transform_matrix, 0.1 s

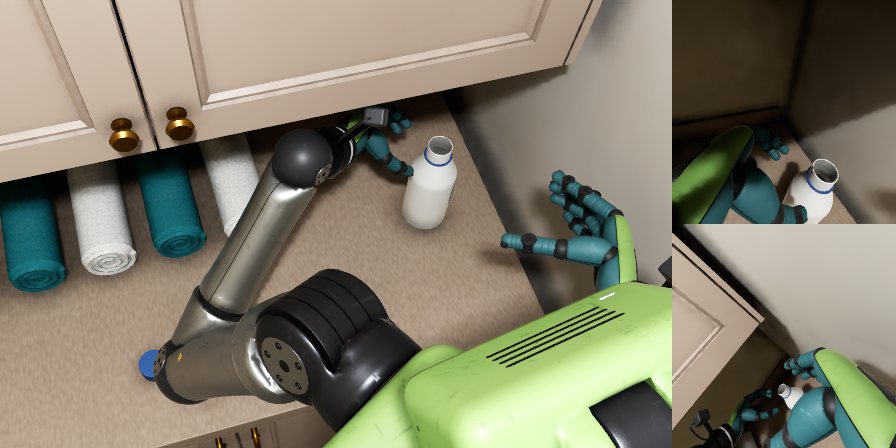R 337 172 1207, -13 96 -23, 99 10 -14, 96, tips 15 -12 123, 21 106 124, 4 106 125, -13 107 122, -28 104 102. L 396 407 1041, 54 -48 -69, -65 -76 1, 66, tips 15 -7 124, 24 -87 126, 6 -87 125, -10 -40 67, -21 -39 60. Camera -136 51 1894, 37 34 -86, 71 -71 3
right matrix: 0.115 0.985 -0.129 0.337 0.248 0.097 0.964 0.172 0.962 -0.142 -0.233 1.207; gripper: 0.096; thumb: 0.015 -0.012 0.123; index: 0.021 0.106 0.124; middle: 0.004 0.106 0.125; ring: -0.013 0.107 0.122; little: -0.028 0.104 0.102
left matrix: 0.529 -0.655 0.540 0.396 -0.449 -0.756 -0.476 0.407 0.720 0.010 -0.694 1.041; gripper: 0.066; thumb: 0.015 -0.007 0.124; index: 0.024 -0.087 0.126; middle: 0.006 -0.087 0.125; ring: -0.010 -0.040 0.067; little: -0.021 -0.039 0.060

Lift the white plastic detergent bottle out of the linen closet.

left matrix: 0.529 -0.655 0.540 0.407 -0.449 -0.756 -0.477 0.394 0.720 0.010 -0.694 1.040; thumb: 0.015 -0.006 0.124; middle: 0.007 -0.087 0.125
